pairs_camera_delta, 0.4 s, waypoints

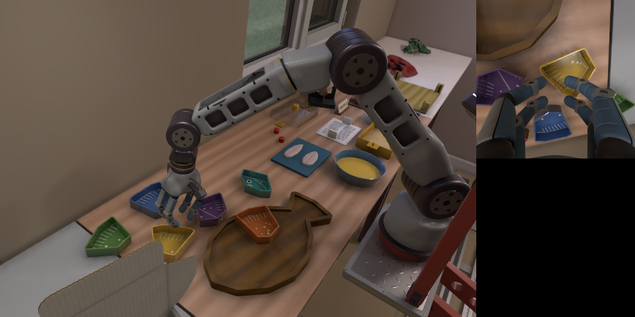R -153 146 933, -14 83 53, -73 28 -63, 27, tips 18 -21 146, 18 22 147, -18 22 147, -18 -21 147. Base. Camera 752, 8 -81 -58

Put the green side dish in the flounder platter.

position x=-146 y=+6 z=-3 rotation rx=+0.1 ry=-2.9 rz=-1.5 grip=+1 thumb thumb_x=+0 thumb_y=-1 thumb_z=+0 index index_x=+0 index_y=+1 index_z=+0 middle middle_x=+0 middle_y=+0 middle_z=+0 ring ring_x=+0 ring_y=-1 ring_z=+0 | base forward=+0 left=+0 turn_left=+0.0
